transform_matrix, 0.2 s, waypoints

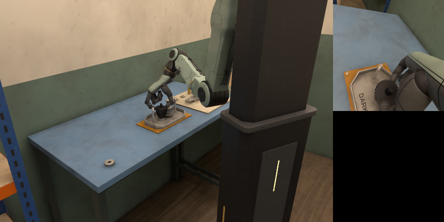R 490 74 65, -20 -8 -98, 41 90 -16, 30, tips 21 23 132, 22 89 133, 8 54 76, -14 52 67. Base. Camera -642 552 593, 83 -37 -40, -42 -91 -2
matrix: -0.889 0.413 -0.197 0.490 0.435 0.897 -0.080 0.074 0.144 -0.157 -0.977 0.065; gripper: 0.030; thumb: 0.021 0.023 0.132; index: 0.022 0.089 0.133; middle: 0.008 0.054 0.076; ring: -0.014 0.052 0.067
base: 0.000 0.000 0.000

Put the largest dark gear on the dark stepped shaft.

matrix: -0.889 0.413 -0.197 0.490 0.435 0.897 -0.080 0.074 0.144 -0.157 -0.977 0.069; gripper: 0.031; thumb: 0.020 0.021 0.135; index: 0.021 0.090 0.135; middle: 0.008 0.053 0.076
base: 0.000 0.000 -0.001
